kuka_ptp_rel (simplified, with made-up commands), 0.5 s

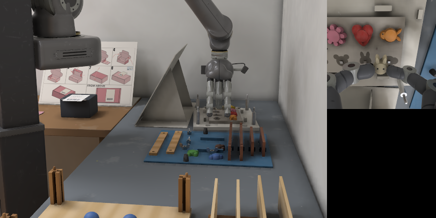R joints -15 56 -26 95 25 43 89, 634 -48 68, 0 -1 -100, -65 -76 1, 18, tips 0 -23 158, 30 111 167, 0 18 160, -30 110 167. Torso joints 866. Base. Camera -451 -1319 453, 54 81 -23, 83 -55 -1

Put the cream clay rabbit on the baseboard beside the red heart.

PTP_REL {A1 -1.64, A2 2.98, A3 0.97, A4 -3.33, A5 -0.42, A6 0.31, A7 0.53}
GRIP(3.8)
